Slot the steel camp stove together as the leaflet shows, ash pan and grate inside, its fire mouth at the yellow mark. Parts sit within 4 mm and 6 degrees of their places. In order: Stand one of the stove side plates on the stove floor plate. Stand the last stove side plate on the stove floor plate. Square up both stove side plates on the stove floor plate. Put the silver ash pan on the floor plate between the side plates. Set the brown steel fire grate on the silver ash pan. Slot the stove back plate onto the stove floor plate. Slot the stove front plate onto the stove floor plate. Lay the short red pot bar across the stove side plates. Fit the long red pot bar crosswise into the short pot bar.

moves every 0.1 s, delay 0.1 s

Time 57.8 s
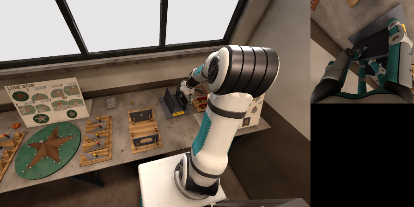C550 R552657404490592538404501473005t500490647i589471645m507509648r493509647l411471645e543538301

Rt500496500m502503500
Rr499502500
Rt500498500i508497495m501502500l491497495
Ri512496492l487496492
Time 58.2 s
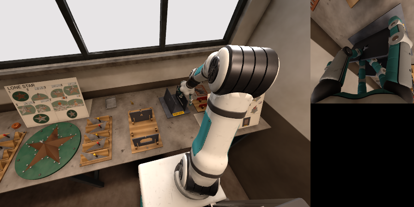C550 R552657404490592537404501473011t500487646i592470644m509511647r492511646l408470644e543538301

Ri515495490l485495490
Ri512496491l488496491
Ri509497493l491497493
Rt500498501i506498495m501501500r499502500
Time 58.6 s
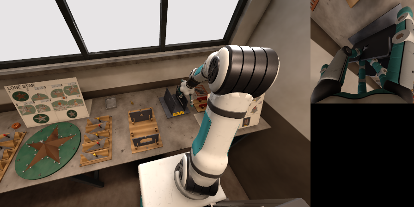C550 R552657404490592537404501473011t500487646i608465634m509512647r491511647l392465633e543538301

Rt500494501m503504500r497505500l497499497
hold
Rr498503500l499500499
Rm501501500l496499496
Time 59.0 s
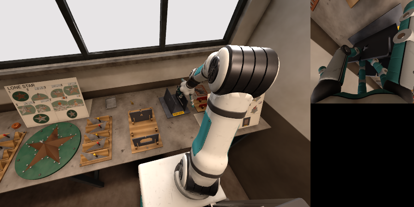C550 R552657404490592537404501473020t500481647i612463630m511515647r489515646l390464632e543538301

Rl496499496
R501498499m500501499r500501500
R501492498
R501484496t500499500l496499496
R502477494l496499496
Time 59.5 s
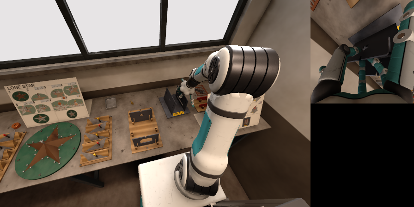C550 R552656404490592537404500473022t500481647i612463629m511516646r489516646l390464632e542538300

R501474494t500498499m501501500r499501500
R496470492t500497499m502503500r498503500
R488469489t500497500
R475476486500500501500
